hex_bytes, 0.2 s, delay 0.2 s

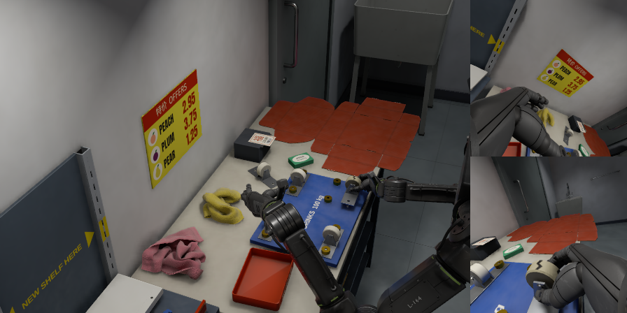R 365 1176 1524, -74 58 35, 42 0 91, 25, tips 11 19 105, 20 57 106, 5 57 105, -8 34 50, -18 33 45. L 47 866 1123, 34 22 91, 93 -22 -29, 81, tips 13 10 103, 18 -89 104, 3 -89 105, -11 -90 102, -24 -88 86. Base. Camera 1249, -2 56 83, 100 4 0

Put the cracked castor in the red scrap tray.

9247A675B8167F97F2DDD80C7FF80080080080080080080080180C7EC7FC80C7F8800800800800800800000800800800800800800800800800800800800800800800800800800
